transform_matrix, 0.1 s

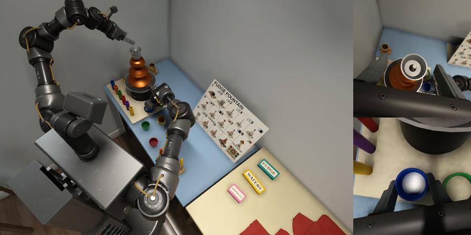R 546 214 807, 0 50 -87, 100 0 0, 53. L 610 376 1199, 66 -26 -71, -33 -94 4, 86. Base. Camera -6 -375 1867, 46 30 -83, 60 -80 4
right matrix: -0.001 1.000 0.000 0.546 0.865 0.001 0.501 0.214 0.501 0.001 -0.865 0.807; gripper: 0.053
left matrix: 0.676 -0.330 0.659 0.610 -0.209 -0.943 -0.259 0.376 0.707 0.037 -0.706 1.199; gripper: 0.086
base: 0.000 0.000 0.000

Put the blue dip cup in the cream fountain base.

right matrix: -0.002 1.000 0.000 0.545 0.865 0.001 0.502 0.215 0.502 0.001 -0.865 0.800; gripper: 0.045
